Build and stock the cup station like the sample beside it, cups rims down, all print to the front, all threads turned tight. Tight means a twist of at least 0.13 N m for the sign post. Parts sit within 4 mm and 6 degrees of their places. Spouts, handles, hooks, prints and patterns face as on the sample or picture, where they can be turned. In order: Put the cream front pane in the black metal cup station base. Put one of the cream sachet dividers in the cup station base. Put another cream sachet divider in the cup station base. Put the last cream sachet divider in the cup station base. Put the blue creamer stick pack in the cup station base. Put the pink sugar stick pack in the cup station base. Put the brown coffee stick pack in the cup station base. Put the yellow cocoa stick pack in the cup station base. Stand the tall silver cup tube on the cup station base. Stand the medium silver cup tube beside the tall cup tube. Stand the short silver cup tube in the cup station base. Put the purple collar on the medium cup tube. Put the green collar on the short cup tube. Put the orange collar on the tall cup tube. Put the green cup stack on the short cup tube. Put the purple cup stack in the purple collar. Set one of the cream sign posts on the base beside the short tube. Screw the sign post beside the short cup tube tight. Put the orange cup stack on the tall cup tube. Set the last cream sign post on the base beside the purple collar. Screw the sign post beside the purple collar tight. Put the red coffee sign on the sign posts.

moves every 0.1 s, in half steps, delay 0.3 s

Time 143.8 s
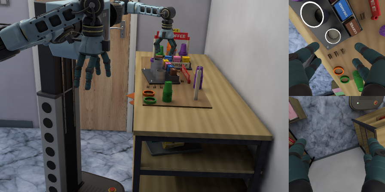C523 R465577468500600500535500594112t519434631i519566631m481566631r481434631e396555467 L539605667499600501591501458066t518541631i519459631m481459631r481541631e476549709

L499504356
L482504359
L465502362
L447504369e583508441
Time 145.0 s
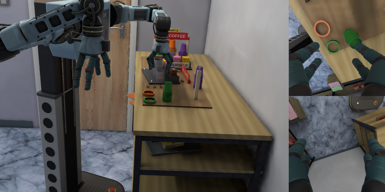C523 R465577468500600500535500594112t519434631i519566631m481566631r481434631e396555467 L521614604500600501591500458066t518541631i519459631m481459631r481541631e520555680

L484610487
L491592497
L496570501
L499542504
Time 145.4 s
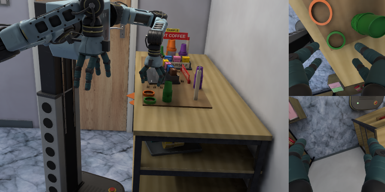C523 R465577468500600500535500594112t519434631i519566631m481566631r481434631e396555467 L516629598500600501591501458066t518541631i519459631m481459631r481541631e523564673

hold
hold
hold
hold
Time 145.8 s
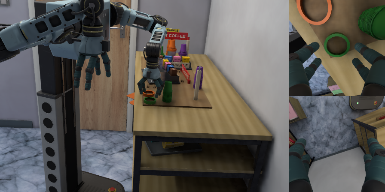C523 R465577468500600500535500594112t519434631i519566631m481566631r481434631e396555467 L516640598500600500591500458066t518541631i519459631m481459631r481541631e522568672

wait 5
L499510504
L499520504e501502496
L499530504
L500534503
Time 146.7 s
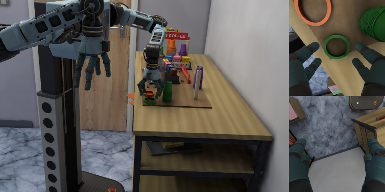C523 R465577468500600500535500594112t519434631i519566631m481566631r481434631e396555467 L516641598500600500591500458066t518541631i519459631m481459631r481541631e522568672

L500532503
L499528501
L499518501
hold
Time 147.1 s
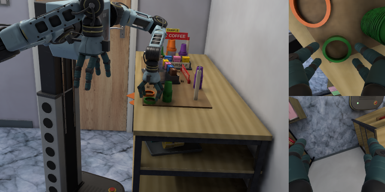C523 R465577468500600500535500594112t519434631i519566631m481566631r481434631e396555467 L516646598500600500591500458066t518541631i519459631m481459631r481541631e522569671

hold
hold
L499500501t500494500i500505500m500505500r500495500
hold
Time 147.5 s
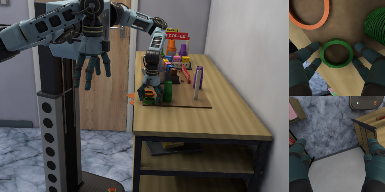C523 R465577468500600500535500594112t519434631i519566631m481566631r481434631e396555467 L516648598500600500591500458066t518541631i519459631m481459631r481541631e522570671

Lt500495500i500505500m500505500r500495500
Lt500495500i500505500m500505500r500495500
Lt500495500i500505500m500505500r500495500
Lt500495500i500505500m500505500r500495500
Lt500501500i500499500m500500501r500495500
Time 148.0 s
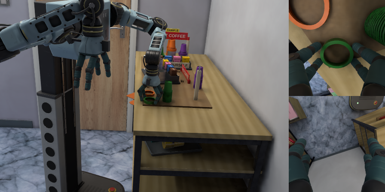C523 R465577468500600500535500594112t519434631i519566631m481566631r481434631e396555467 L516648598500600500591500458054t518535631i519464631m481465631r481536631e522570671

Lt500497500i500505500m500505500
Lt500494499i500510498m500511498r500491498
Lt500490498i500515497m500516497r500487497
Lr500486497
Li500513498m500514498r500487498
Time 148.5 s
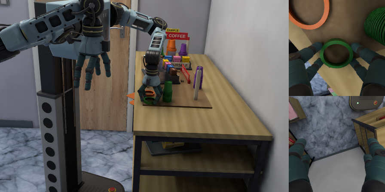C523 R465577468500600500535500594112t519434631i519566631m481566631r481434631e396555467 L516648598500600500591500458050t518532631i519467631m481467631r481534631e522570671

Lt500492499
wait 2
L499480501
L499458501
L500426503
L501400507
L509382514501498499500
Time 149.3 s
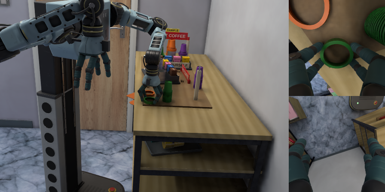C523 R465577468500600500535500594112t519434631i519566631m481566631r481434631e396555467 L516647598500600500591500458049t519532631i519467631m481467631r481533631e522569672

L517376522503496500500
L539384541504492501500e486442540
L557400559504488501500
L577434581507484501500
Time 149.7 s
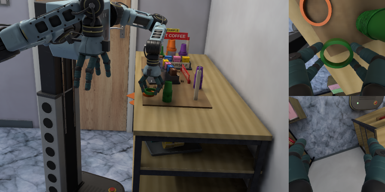C523 R465577468500600500535500594112t519434631i519566631m481566631r481434631e396555467 L517631599501600500591499459049t519532631i519467631m481467631r481533631e522562675

L586468598507480501500
L582496617508476500500
L568512628508474500500
L545520640511472500500
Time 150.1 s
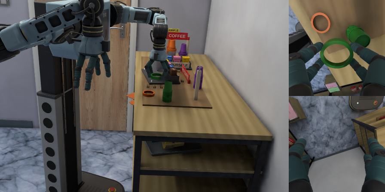C523 R465577468500600500535500594112t519434631i519566631m481566631r481434631e396555467 L529615611500600503594501467049t519532631i519467631m481467631r481533631e516555685

L525522645511472500500
L507522650513472498500
L494522651511474497500
L481522650511474497500
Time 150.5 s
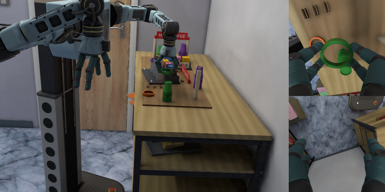C523 R465577468500600500535500594112t519434631i519566631m481566631r481434631e396555467 L538617629499600507598503479049t519532631i519467631m481467631r481533631e505554696

L477520649511474497500
L473520642510474499500e404480535
L476522630510476499500e413484526
L481526599507482499500e441492515
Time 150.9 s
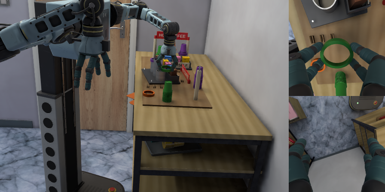C523 R465577468500600500535500594112t519434631i519566631m481566631r481434631e396555467 L537621657498599513600502497049t519532631i519467631m481467631r481533631e488550706

L486530565
L492522534504494499500
hold
hold
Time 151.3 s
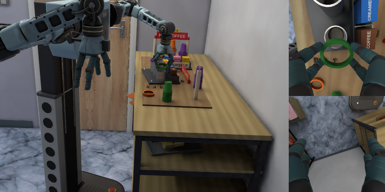C523 R465577468500600500535500594112t519434631i519566631m481566631r481434631e396554467 L534625674497599516600501507049t519532631i519467631m481467631r481533631e476548709

hold
hold
hold
hold
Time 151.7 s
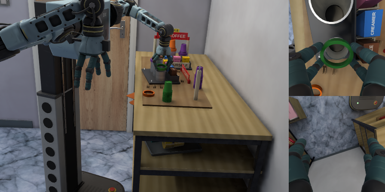C523 R465577468500600500535500594112t519434631i519566631m481566631r481434631e396554467 L534627677497598517600501509049t519532631i519467631m481467631r481533631e476548709

L499500499
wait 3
L497506500
L497514500
L497520500499500501500
L499520501
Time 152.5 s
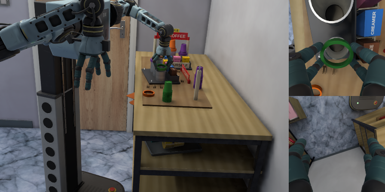C523 R465577468500600500535500594112t519434631i519566631m481566631r481434631e396554467 L534628676497598517600501509049t519532631i519467631m481467631r481533631e476548709

L497514503
L497508506497500500500
L496504507491500497500
L496504510484500496500
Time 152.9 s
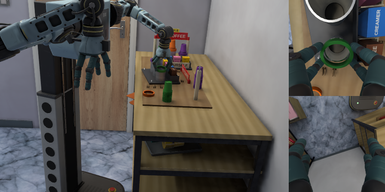C523 R465577468500600500535500594112t519434631i519566631m481566631r481434631e396554467 L534631677497599517600502509049t519532631i519467631m481467631r481533631e477548709

L496506510477500495500
L497508509472500495500
L499510504i501513498m501514497r501488498
L499514501487500496500
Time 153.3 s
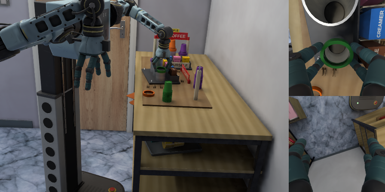C523 R465577468500600500535500594112t519434631i519566631m481566631r481434631e396554467 L533632678498600508600501509049t519532631i519467631m481467631r481533631e474548709

L499512501496500499500
hold
hold
hold
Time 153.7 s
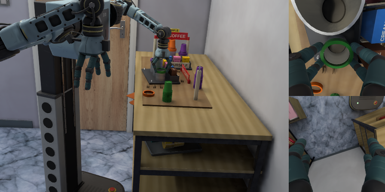C523 R465577468500600500535500594112t519434631i519566631m481566631r481434631e396554467 L533634678500600500600500509049t519532631i519467631m481467631r481533631e471547710

hold
Lt500496499i501506499m501507499r501494499
Lt500501500i500499500m500501500r500501500
Lt500502500i500498500m500498500r500502500
Lt500504500i500496500m500496500r500504500
Lt500507500i500493500m500493500r500507500
L499500499t500507500i500493500m500493500r500507500
Li500496500m500495500r500504500
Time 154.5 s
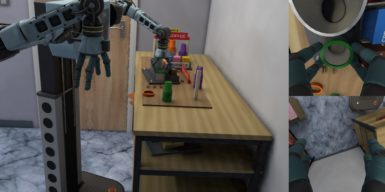C523 R465577468500600500535500594112t519434631i519566631m481566631r481434631e396555467 L533634678500600500600500509055t519535631i519464631m481464631r481536631e471547710

Lt500501500m500498500r500501500
L497490500
L499476499
L494458486500496500500
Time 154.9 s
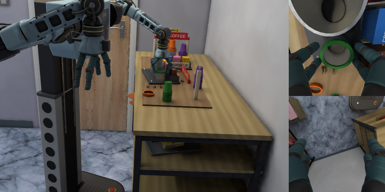C523 R465577468500600500535500594112t519434631i519566631m481566631r481434631e396554467 L533634678500600500600500509065t519541631i519459631m481459631r481541631e472547710

L487442465500490500500
L478444437501482501500e496504501
L470464408504476501500
L464492389506472503500
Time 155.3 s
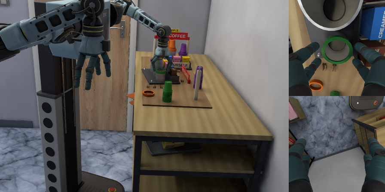C523 R465577468500600500535500594112t519434631i519566631m481566631r481434631e396554467 L532627675500600500599500512065t519541631i519459631m481459631r481541631e470547710

L461514380504468504500
L459528379504468504500
L459534379503468503500
L458536377504468501500
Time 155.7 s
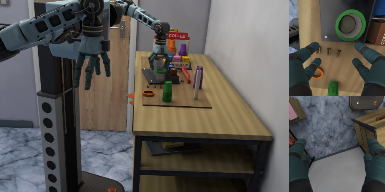C523 R465577468500600500535500594112t519434631i519566631m481566631r481434631e396555467 L526626657498600504596501528065t519541631i519459631m481459631r481541631e476548709

L458536377504466501500
L459536382504468501500
L461536389503470500500e607540428
L468536410501476501500e586534433
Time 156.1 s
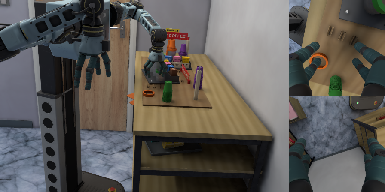C523 R465577468500600500535500594112t519434631i519566631m481566631r481434631e396555467 L520632637496600506589500545065t519541631i519459631m481459631r481541631e494553703

L478536439500482500500e559522449
L488528466e532518467
L493518487
hold
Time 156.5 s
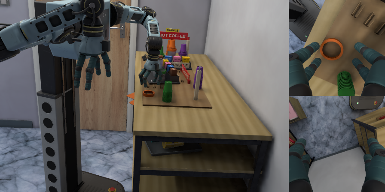C523 R465577468500600500535500594112t519434631i519566631m481566631r481434631e396555467 L515638622495600508582500557065t519541631i519459631m481459631r481541631e509560692

hold
hold
hold
L500510500
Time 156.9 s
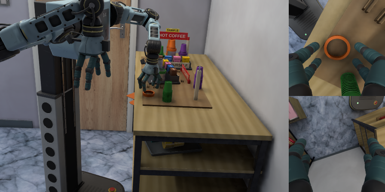C523 R465577468500600500535500594112t519434631i519566631m481566631r481434631e396555467 L515640621495600507582500557065t519541631i519459631m481459631r481541631e511561690

L499520501
L499530501
L500536503
L500534503
L499530501
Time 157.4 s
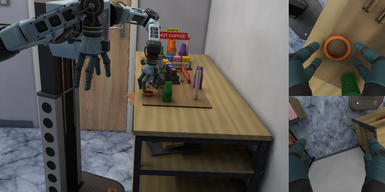C523 R465577468500600500535500594112t519434631i519566631m481566631r481434631e396555467 L515642621495600507582500557065t519541631i519459631m481459631r481541631e511562689

L499520501
hold
hold
hold
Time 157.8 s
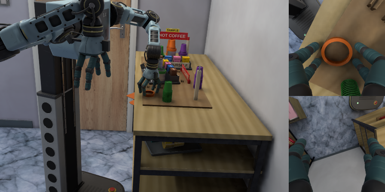C523 R465577468500600500535500594112t519434631i519566631m481566631r481434631e396555467 L515647621495600507582500557065t519541631i519459631m481459631r481541631e512564688

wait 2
Lt500494500i500505500m500505500r500495500
hold
Lt500495500i500505500m500505500r500495500
Lt500495500i500505500m500505500r500495500
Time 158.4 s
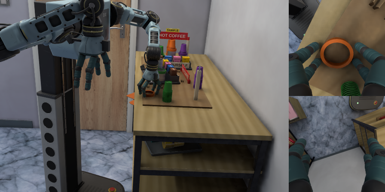C523 R465577468500600500535500594112t519434631i519566631m481566631r481434631e396555467 L515648621495600507582500557063t519539631i519460631m481459631r481540631e512564688

Lt500495500i500505500m500505500r500495500
Lt500495500i500505500m500505500r500495500
Lt500501500i500500501m500505500r500495500
Lm500501500r500495500
Lt500497500i500504500m500503500r500497500
Lt500493499i500510498m500509499r500491499
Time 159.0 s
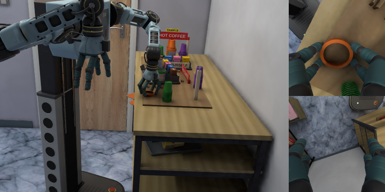C523 R465577468500600500535500594112t519434631i519566631m481566631r481434631e396555467 L515648621495600507582500557053t519534631i519465632m481465631r481533631e512564688

Lt500490499i500515497m500515498r500486498
Li500515497r500485497
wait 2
L499484501
L503466503
L523442503
L547430507501500501500
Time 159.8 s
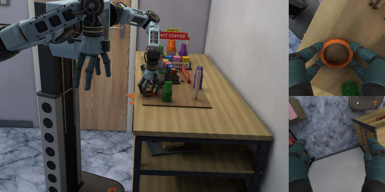C523 R465577468500600500535500594112t519434631i519566631m481566631r481434631e396555467 L515647621495600507582500557048t519531631i519467631m481466631r481532631e512564688

L579440513
L603454523503498503500
L609464546503500503500
L600466570506500503500
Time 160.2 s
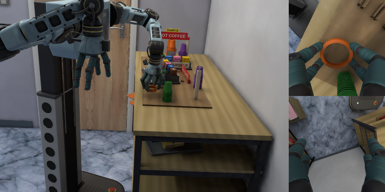C523 R465577468500600500535500594112t519434631i519566631m481566631r481434631e396555467 L521638622495600507582500557048t519531631i519467631m481466631r481532631e511560690

L572464598506500503500
L543460616506500503500
L515458627507500504500
L494458629507500504500
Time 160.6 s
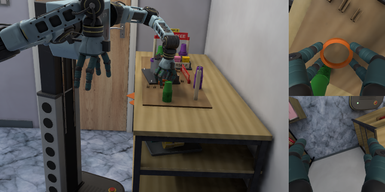C523 R465577468500600500535500594112t519434631i519566631m481566631r481434631e396555467 L539631634492599510582501558048t519531631i519467631m481466631r481532631e509557692

L481460630509500506500
L474462629507500504500
L471462629509500506500e408480542
L470462630509500506500e408486533
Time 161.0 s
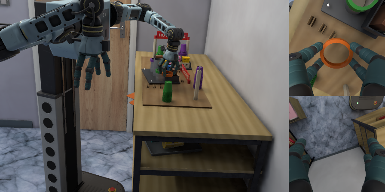C523 R465577468500600500535500594112t519434631i519566631m481566631r481434631e396555467 L540625652490599513582501558048t519531631i519467631m481466631r481532631e496553702

L469460629509500506500e411490528
L470460628509500506500e415488520
L470464622e425492513
L474472612506500506500
